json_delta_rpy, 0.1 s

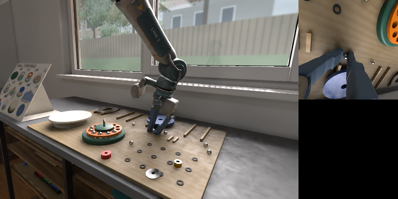R 568 -249 21, 7 28 -96, 24 93 29, 16. Camera 14 -411 251, 94 30 -19, 31 -95 3

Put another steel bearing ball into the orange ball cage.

{"arm": {"position": {"x": 0.0, "y": -0.3, "z": -0.2}, "rotation": {"roll": 0.1, "pitch": 0.1, "yaw": 0.0}, "grip": 0.10}}
